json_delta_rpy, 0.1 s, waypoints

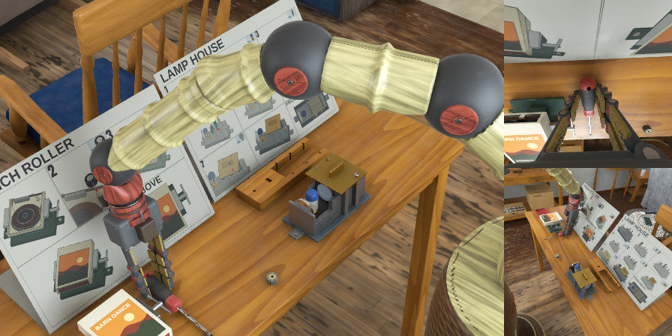R 606 372 30, -20 -1 -98, 5 -100 0, 33. Base. Camera -282 883 1206, 56 -49 -67, -68 -73 -4

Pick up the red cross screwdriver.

{"arm": {"position": {"x": -6.8, "y": -7.3, "z": 70.0}, "rotation": {"roll": 0.8, "pitch": -14.6, "yaw": -2.6}, "grip": 0.21}, "base": {"forward": 0.1, "left": 0.9, "turn_left": 0.0}}
